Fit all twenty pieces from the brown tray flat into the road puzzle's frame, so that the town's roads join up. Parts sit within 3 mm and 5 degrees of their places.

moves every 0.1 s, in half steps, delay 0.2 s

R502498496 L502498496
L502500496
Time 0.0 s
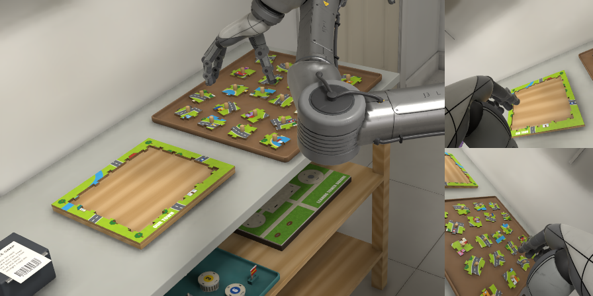C531 R576678705500600500403500526104t509490633i525612635m507613635r489613631e677583688 L494666586500600500597500474104t509510633i525388635m506387635r489387631e528645495

R503500498e500508517 Le500498500
Re503510529 Le500494500
Re502510535 Le502490499
Re502508535 Le501490497
R502498496e500508532 Le501488497
Re499506527 L501498497e502490499
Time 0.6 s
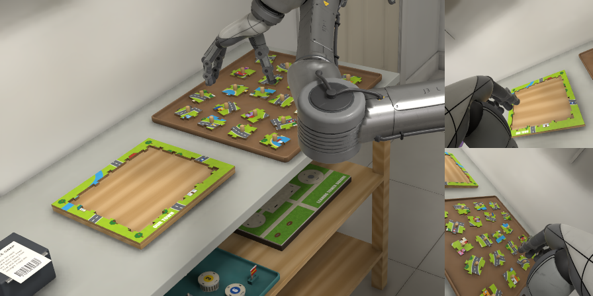C531 R577678705500600500403500526104t509490633i525612635m507613635r489613631e678583692 L494666586500600500597500475104t509510633i525388635m506387635r489387631e528643494

Le501496502
hold
hold
hold
hold
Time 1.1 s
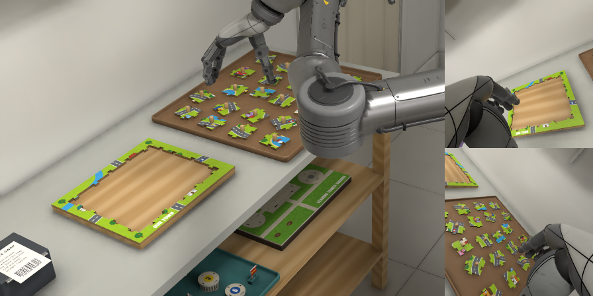C531 R577678705500600500403500526104t509490633i525612635m507613635r489613631e679584697 L494666586500600500597500475104t509510633i525388635m506387635r489387631e529641493

hold
hold
B505500505
B515501516
B525502527
B534503536
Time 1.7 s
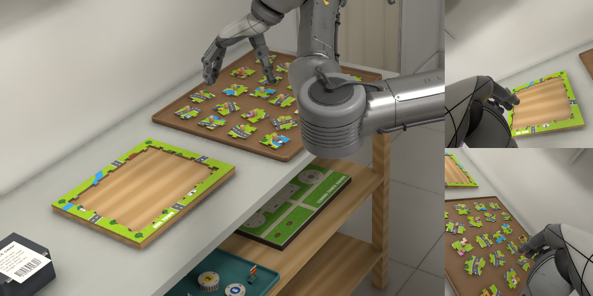C531 R576678705500600500403500526104t509490633i525612635m507613635r489613631e677584697 L494666585500600500597500475104t509510633i525388635m506387635r489387631e528641493

B542504545
B547504551
B550504553
B549505552
B546505549
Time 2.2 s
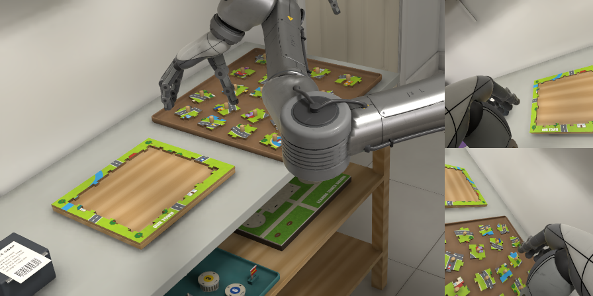C531 R535678693500600500401500511104t509490633i525612635m507613635r489613631e637584702 L471666563500600500599500490104t509510633i525388635m506387635r489387631e520641477

B541504544
B534503536
B523502526
R508496502 B512500514
hold
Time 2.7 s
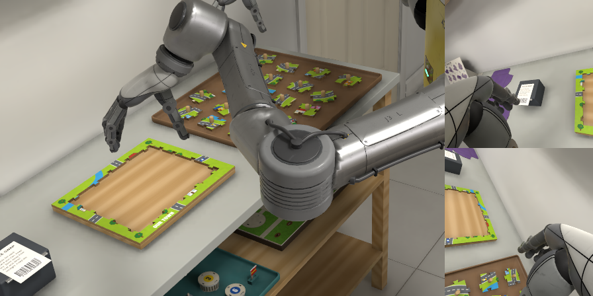C531 R489678672501600500400501493104t509490633i525612635m507613635r489613631e590583697 L450666532500600500600500507104t509510633i525388635m506387635r489387631e513641456

hold
hold
hold
hold
hold
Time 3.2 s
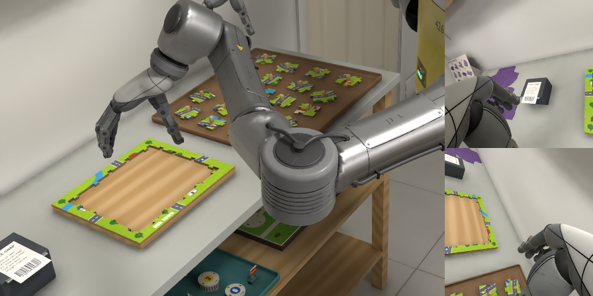C531 R485678669500600500400500491104t509490633i525612635m507613635r489613631e583583697 L449665529500600500600500509104t509510633i525388635m506387635r489387631e512641454

hold
hold
Rm500499500 L503498498
Ri497500500m499484499r500491501
Ri494500500m498457486r499460495
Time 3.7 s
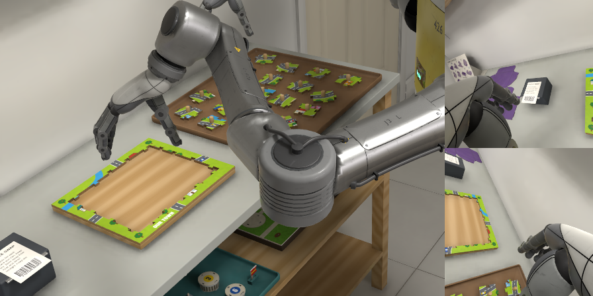C531 R484678669500600500400500491104t509490633i525612635m507613635r489613631e583583697 L448666528500600500600500509104t509510633i525388635m506387635r489387631e512641454

Ri493500500m500443462r500435467
Ri495500499m501457450r500447446
Rm502481463r502476453
Rr501496477
Rm500499495r501499493
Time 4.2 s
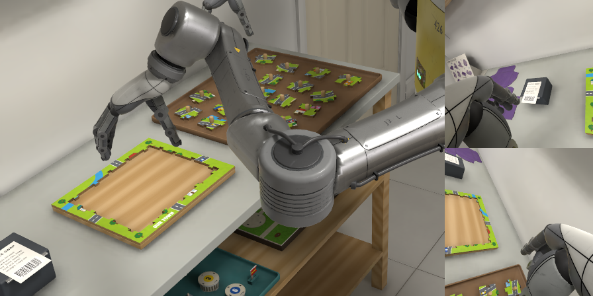C531 R484678669500600500400500491075t509490633i517611635m506552597r488547598e583583697 L448666528500600500600500509104t509510633i525388635m506387635r489387631e512641454

Rr500500495
R506508505500506500500t501505501i499500500 L500498490500498500500
R514526520500514500500t501509501i499496500 L498498477500496500500
R523544537500526500500t502511501i500493500 L498498458500492500500
R531562552500538500500t501510500i500491499 L495498440500488500500
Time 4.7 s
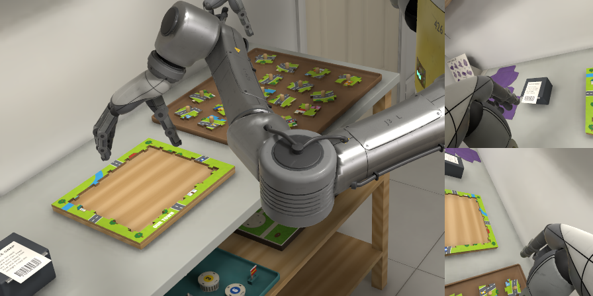C531 R485679670500600500400500493070t509491633i516607636m506547580r489543572e583584697 L448666528500600500599500510104t509510633i525388635m506387635r489387631e512641453

R535574558501546502500t502509498i500491498 L494498429500488500500
R535578561501550502500t502509496i500491495 L495498426500486500500
R535578561500550500500t502509492i500491492 L496498427500486500500
R535578561502548499500t502509490i500491490 L498498426500486500500
R536576563502548499500t502509492i500491493 L500498427500486500500e528492463
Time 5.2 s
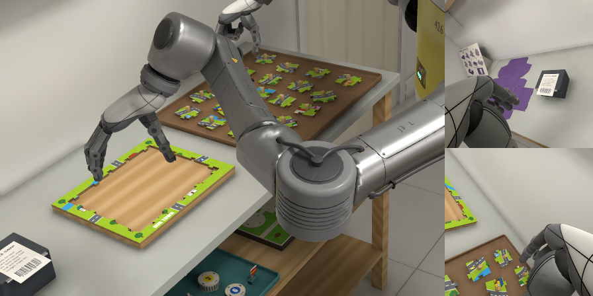C531 R491694682500600499403500524047t512507633i516594634m506547580r489543571e584594703 L446666514501600500598499519104t509510633i525388635m506387635r489387631e518642445

R536576563502550499500t502510496i501490497 L503498427500486500500
R536576563502550499500t501508499i501490500 L504498436498488501500
R533576562503550501500i501495500 L505500451498492501500
R530572554503546501500t501503500i501496500 L504498468500494500500
R523562540502542499500t500503500 L503498486
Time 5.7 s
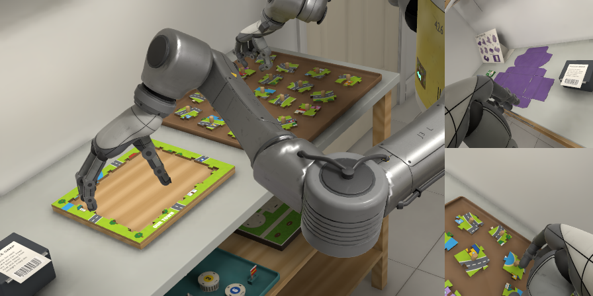C531 R501718701500600499427501568022t515524622i517576624m506547580r489543571e580606708 L446666493500600500595500532104t509510633i525388635m506387635r489387631e525640435

R517548525502532499500t499497500i500496499
R510534510502518499500t499499500i500496499m500500498r500501498
R504518502502508499500t501503500i499500500m500500501r500501500
R502506499t500505499i500498499m501500500r500500499
Rm500500498r500500498
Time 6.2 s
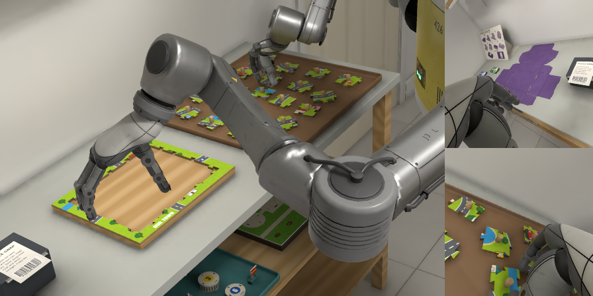C531 R506733711500600500452500588018t515525622i518572623m506547580r489543571e575618711 L446666489501600500594499535104t509510633i525388635m506387635r489387631e527640433

Rt500501500i500501500m500500501r500500501
Rr500500502
hold
hold
R502494496 L504496495
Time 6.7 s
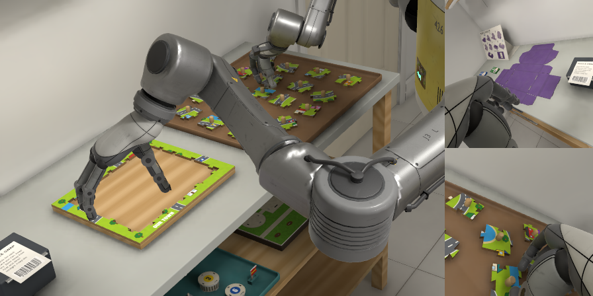C531 R506735711500600500454500589014t516529622i518572623m507547580r489544571e575620711 L446666489501600500594499535104t509510633i525388635m506387635r489387631e527640433

hold
R503496498
hold
hold
R500508500t500501500i500499500
R497518499t501505500i501496500
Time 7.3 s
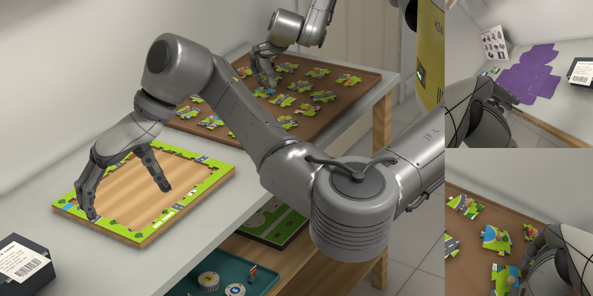C531 R506734711500600500454500589014t516529622i518572623m507547580r489544571e575620711 L446666489501600500594499535104t509510633i525388635m506387635r489387631e527640433

R499520498
R502516499t501505500i500495500
Rt501505500i500496500
Rt501505500i500496500
Rt501504500i501495500
